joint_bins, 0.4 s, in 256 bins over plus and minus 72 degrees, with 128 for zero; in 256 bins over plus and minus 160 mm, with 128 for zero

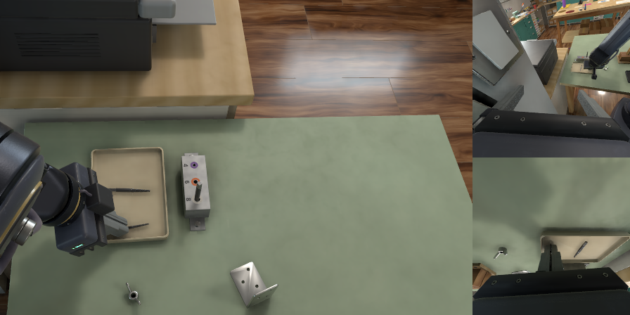R joints 25 15 6 136 88 -44 134, 320 -404 20, 14 -49 -86, 96 27 0, 1. L joints -36 -13 -5 119 18 33 117, 363 21 343, 48 -72 -51, -88 -38 -29, 110. Torso joints 438. Camera 5 -479 765, 51 -12 -85, 1 -99 14

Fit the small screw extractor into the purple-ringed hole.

127 121 129 127 137 126 112 0 128 128 128 128 128 128 128 255 128
